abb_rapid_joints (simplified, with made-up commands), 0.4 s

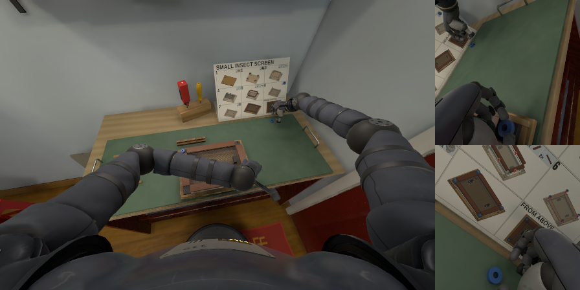R joints 73 33 -97 41 95 -31 -3, 733 -328 857, 0 0 -100, 98 18 0, 21, tips 16 21 106, 17 72 107, 6 43 74, -10 40 66, -21 40 59. L joints 56 5 -98 106 19 -78 73, 363 -143 860, 0 0 -100, -83 56 0, 10, tips 17 -29 107, 18 -63 108, 7 -45 62, -10 -43 56, -22 -42 51. Torso joints 755. Base. Head 0 55. Camera 122 0 1456, 57 0 -82, 0 -100 0
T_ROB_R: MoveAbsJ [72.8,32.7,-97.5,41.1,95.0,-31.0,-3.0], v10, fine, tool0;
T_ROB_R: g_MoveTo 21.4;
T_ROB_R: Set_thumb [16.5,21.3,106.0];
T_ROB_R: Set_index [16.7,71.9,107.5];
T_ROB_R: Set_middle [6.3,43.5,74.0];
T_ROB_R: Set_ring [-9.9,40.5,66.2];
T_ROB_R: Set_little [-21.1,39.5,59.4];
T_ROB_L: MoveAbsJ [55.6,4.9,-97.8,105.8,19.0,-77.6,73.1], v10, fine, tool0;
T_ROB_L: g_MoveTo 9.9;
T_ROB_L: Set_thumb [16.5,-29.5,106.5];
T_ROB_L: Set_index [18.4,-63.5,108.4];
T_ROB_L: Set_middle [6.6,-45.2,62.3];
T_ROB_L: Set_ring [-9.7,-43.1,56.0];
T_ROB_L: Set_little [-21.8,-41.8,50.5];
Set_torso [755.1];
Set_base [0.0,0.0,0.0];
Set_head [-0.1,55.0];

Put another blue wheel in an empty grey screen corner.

T_ROB_R: MoveAbsJ [72.8,32.6,-97.5,41.0,95.0,-31.0,-3.1], v10, fine, tool0;
T_ROB_R: g_MoveTo 21.5;
T_ROB_R: Set_thumb [16.5,21.4,106.0];
T_ROB_R: Set_index [16.6,71.9,107.4];
T_ROB_R: Set_middle [6.3,43.3,73.3];
T_ROB_R: Set_ring [-9.9,40.6,66.3];
T_ROB_R: Set_little [-20.9,39.5,59.5];
T_ROB_L: MoveAbsJ [55.5,5.0,-97.9,105.7,18.9,-77.2,73.1], v10, fine, tool0;
T_ROB_L: g_MoveTo 0.0;
T_ROB_L: Set_thumb [16.1,-33.3,104.4];
T_ROB_L: Set_index [18.7,-56.2,104.6];
T_ROB_L: Set_middle [6.6,-45.2,62.2];
T_ROB_L: Set_ring [-9.9,-42.5,55.8];
T_ROB_L: Set_little [-21.0,-40.9,51.2];
